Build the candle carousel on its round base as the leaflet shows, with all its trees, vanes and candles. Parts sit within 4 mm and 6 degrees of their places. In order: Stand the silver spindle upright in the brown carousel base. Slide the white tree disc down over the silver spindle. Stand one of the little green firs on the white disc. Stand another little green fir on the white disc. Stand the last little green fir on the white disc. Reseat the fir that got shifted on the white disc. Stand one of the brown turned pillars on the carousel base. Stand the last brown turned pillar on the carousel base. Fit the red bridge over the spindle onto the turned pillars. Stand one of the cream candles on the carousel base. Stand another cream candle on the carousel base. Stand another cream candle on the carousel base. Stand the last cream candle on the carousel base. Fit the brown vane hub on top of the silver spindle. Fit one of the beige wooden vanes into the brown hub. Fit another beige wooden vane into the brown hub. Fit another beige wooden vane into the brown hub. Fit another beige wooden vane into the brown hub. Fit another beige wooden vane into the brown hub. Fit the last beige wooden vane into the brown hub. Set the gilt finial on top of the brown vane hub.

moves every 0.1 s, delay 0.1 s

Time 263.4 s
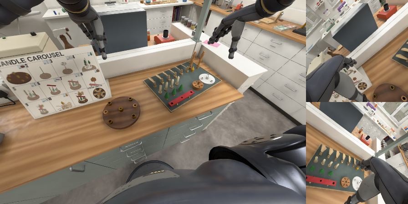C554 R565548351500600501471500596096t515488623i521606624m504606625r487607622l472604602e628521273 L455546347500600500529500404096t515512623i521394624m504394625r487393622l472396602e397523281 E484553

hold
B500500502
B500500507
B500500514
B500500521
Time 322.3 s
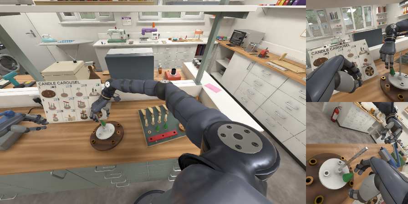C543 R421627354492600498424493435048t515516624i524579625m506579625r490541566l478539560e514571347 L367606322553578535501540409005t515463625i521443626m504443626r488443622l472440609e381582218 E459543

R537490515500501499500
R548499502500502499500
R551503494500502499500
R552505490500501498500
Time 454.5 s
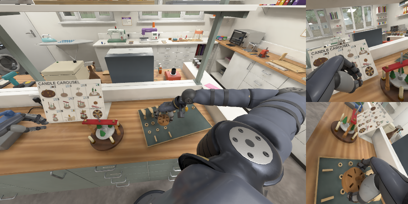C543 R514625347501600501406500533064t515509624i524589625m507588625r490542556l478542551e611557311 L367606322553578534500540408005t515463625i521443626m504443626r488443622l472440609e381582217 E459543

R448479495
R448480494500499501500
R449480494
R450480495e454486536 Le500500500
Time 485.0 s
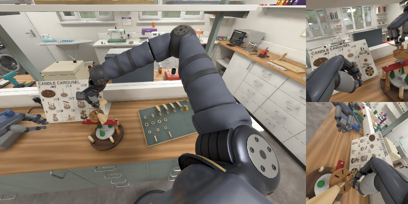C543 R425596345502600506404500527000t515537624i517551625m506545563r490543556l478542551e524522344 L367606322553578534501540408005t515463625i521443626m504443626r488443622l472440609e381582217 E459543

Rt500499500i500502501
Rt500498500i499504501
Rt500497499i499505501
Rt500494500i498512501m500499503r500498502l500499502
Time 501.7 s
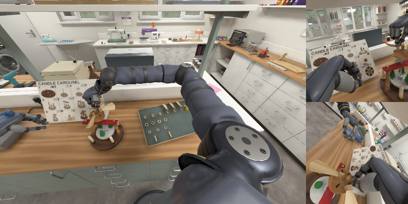C543 R426596345488599510401487512000t515540625i517554626m507545563r490543556l478542551e534555352 L367606322553578534501540408005t515463625i521443626m504443626r488443622l472440609e381582217 E459543

Rt503511496
hold
hold
R500500500
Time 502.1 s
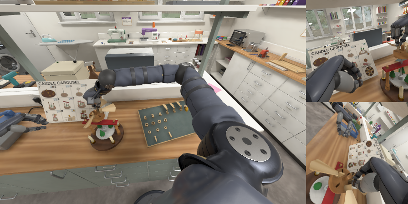C543 R426596344489599511403487521000t516540625i517554626m507545563r490543556l478542551e534554352 L367606322553578534501540408005t515463625i521443626m504443626r488443622l472440609e381582217 E459543

hold
Rt501507498i500493497
R500500500500499500500t500501500i500499500
R500500500500498500500t500499500i500501500
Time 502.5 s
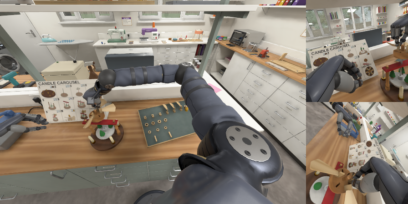C543 R426596344489599511403487521000t515540625i517554626m507545563r490543556l478542551e534554352 L367606322553578534501540408005t515463625i521443626m504443626r488443622l472440609e381582217 E459543

Rt501497500i501502500
Rt500496500i500503500
Rt500495500i499511501m500499502r500499501l500499501
Rt500496499i498513500m500499505r500499502l500500503
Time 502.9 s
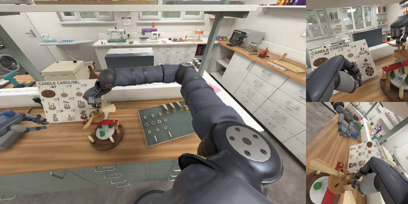C543 R426596344489599511403487519000t515536625i517554626m507545563r490543556l478542551e534554352 L367606322553578534501540408005t515463625i521443626m504443626r488443622l472440609e381582217 E459543

Rt500498499i498507499m500498507r500498506l500499504
Ri499500498m500499507r500499504l501498506
Rt500501500m500500505r500499506
Ri500498500r500499505l501500502
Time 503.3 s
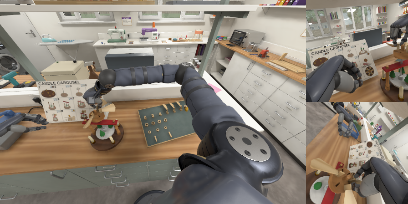C543 R426596344489599511403487519004t515533624i515562626m507543571r490541561l478540557e534554352 L367606322553578534501540408005t515463625i521443626m504443626r488443622l472440609e381582217 E459543

Rm499500502r500499503l500500502
Rr500500502
R502495500t500494500i500506500m500500501
R505485502t500491500i500509500m500500501l501499501
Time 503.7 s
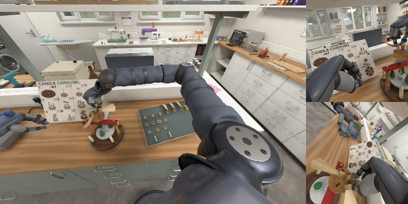C543 R426596344489599511403487519003t515534625i516560626m506543573r490540565l478540559e534554352 L367606322553578534501540408005t515463625i521443626m504443626r488443622l472440609e381582217 E459543

R514476506499498499500
R529474511499496498500
R541480516499494498500
R548495519499493498500
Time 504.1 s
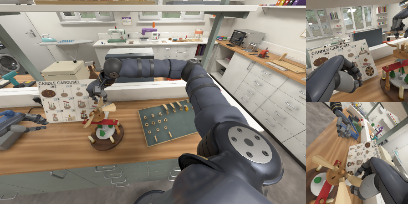C543 R435587348491599510402489515015t515525625i516569626m506543574r490540566l479539560e541550352 L367606322553577535501540409005t515463625i521443626m504443626r488443622l472440609e381582217 E459543

R548509520498493498500e547503493
R546520519498494498500
R544525518499494498500
R543528517499493497500
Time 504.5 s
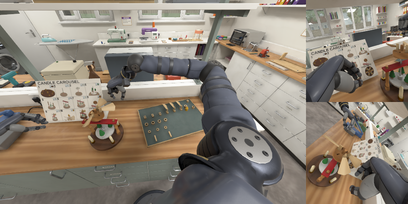C543 R455591356492599507401492506016t515525625i516569626m506543574r490540566l479539560e560551350 L367605322553578534501540408005t515463625i521443626m504443626r488443622l472440609e380581217 E459543

R544527518499493497500
R544527518499494498500
R544527518499494498500
R544528518499494497500e526500486
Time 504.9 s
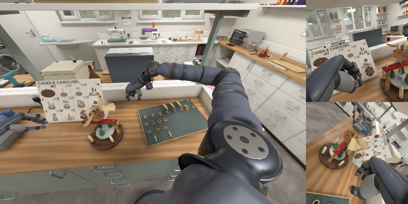C543 R474603364495600505400495496016t515525625i516569626m506543574r490540566l479539560e576555344 L367605322553578534500540408005t515463625i521443626m504443626r488443622l472440609e380581217 E459543

R544527518499494497500
R543527518499494498500
R544528518499493498500
R544527518499493498500
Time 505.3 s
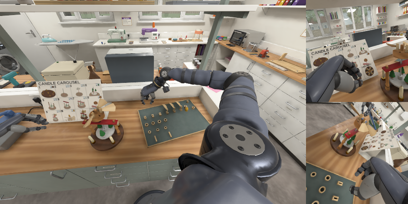C543 R494615372498600503401498488016t515525625i516569626m506543574r490540566l479539560e585557338 L367606322553578534501540408005t515463625i521443626m504443626r488443622l472440609e381582217 E459543

R543527518499494498500
R543527518499494497500
R544527518500493497500
R544526517500493498500
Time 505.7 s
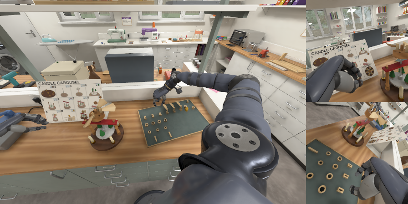C543 R513627380501600501402501478016t515525625i516569626m506543574r490540566l479539560e590558335 L367606322553578534501540408005t515463625i521443626m504443626r488443622l472440609e381582217 E459543

R539525516499494498500
R528522512
R516517506500498499500
R506508502
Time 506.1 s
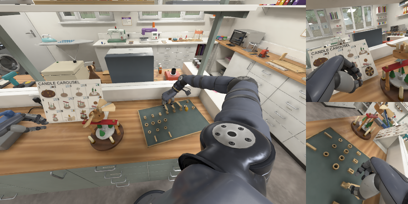C543 R528638386503600500404503471016t515525625i516569626m506543574r490540566l479539560e589560335 L367606322553578534500540408005t515463625i521443626m504443626r488443622l472440609e381582217 E459543

hold
hold
R500500500
R500502500t500507500i500493500
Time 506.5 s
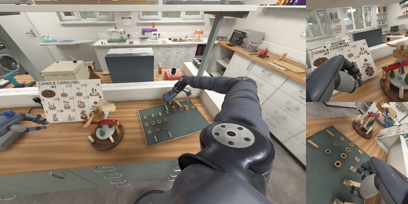C543 R528639386503600501404503471016t515525625i516569626m506543574r490540566l479539560e589561336 L367606322553578534501540409005t515463625i521443626m504443626r488443622l472440609e381582217 E459543

R499507500
R499511500i500493500
R500512500t500505500i500493500
R500510501t500505500i501493500
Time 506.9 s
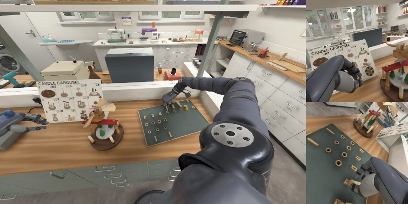C543 R528642386503600501404503471005t515532625i516562626m506543574r490540566l479539560e588562336 L367606322553578534501540408005t515463625i521443626m504443626r488443622l472440609e381582217 E459543

R500507500t500505500i501492500
R500504500t500505500i501492499
R500502500t499505500
Rt500502500
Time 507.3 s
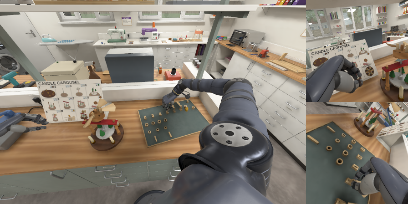C543 R528645386503600501404503471000t515537625i517554626m506543574r490540566l479539560e587563337 L367606322553578534500540408005t515463625i521443626m504443626r488443622l472440609e381582217 E459543

Rt500505498i501493498m500500499l500500499
R500500500t501510496i502489496m500500497r500500497l500500497
Rl501500497
Rm500500497r500500497
Rm500500497r500500497l501501497
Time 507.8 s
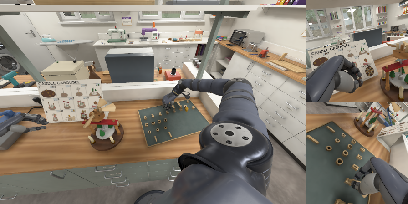C543 R528645386503600501404503471000t515538624i517552626m506543572r490540563l479539557e587563337 L367606322553578534501540408005t515463625i521443626m504443626r488443622l472440609e381582217 E459543

R500499500m500500497
R500497500m500500497r500500497l500500498
R500493500m500500497r500501497l500500498
R501487500
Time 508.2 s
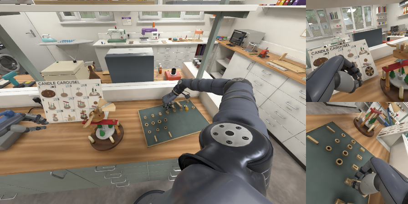C543 R528644386503600501404503471000t515538624i517552626m506543568r490540560l479540554e587563337 L367606322553578534501540408005t515463625i521443626m504443626r488443622l472440609e381582217 E459543

R501483500m500500497r500501497l500501498
R500480499
R500482499
Rt502509497m500501498r500501499l500501499
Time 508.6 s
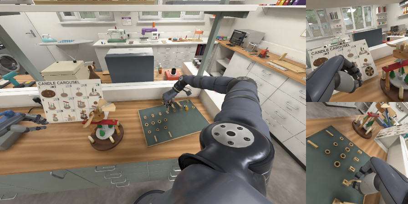C543 R528637386503600501404503471000t515538624i517552626m506543565r490541557l478540552e589561335 L367606322553578534500540408005t515463625i521443626m504443626r488443622l472440609e381582217 E459543

R500498500
hold
hold
R499487500500499500500
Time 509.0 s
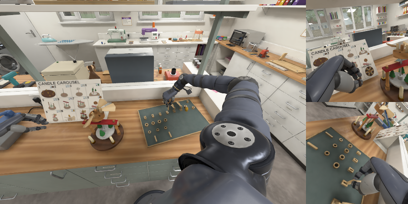C543 R528636386503600501404503471000t515538624i517552626m506544563r490542556l478541551e590560335 L367606322553578534501540408005t515463625i521443626m504443626r488443622l472440609e381582217 E459543

R496473498500497500500
R488461494500495501500
R478456491500494502500
R467460487499494502500e494495506
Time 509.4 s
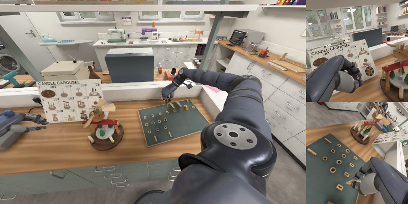C543 R524623385502600501406502466000t515538624i517552626m506544563r490542556l478541551e591558334 L367606322553578534500540408005t515463625i521443626m504443626r488443622l472440609e381582217 E459543

R459468484499494502500e488496510
R454474482499494502500e484497512
R452478481499494502500
R452478481500494502500
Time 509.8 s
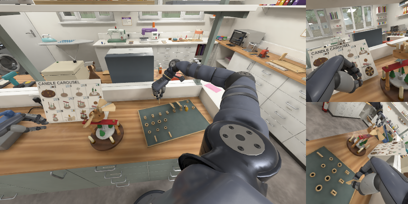C543 R507610378499600500409499457000t515538624i517552626m506544563r490542556l478541551e586557338 L367606322553578534500540408005t515463625i521443626m504443626r488443622l472440609e381582217 E459543

R453478481500494502500t503510497m500501500r499501499
R452478481499494503500
R452478481499494502500
R452478481500494502500e468495514
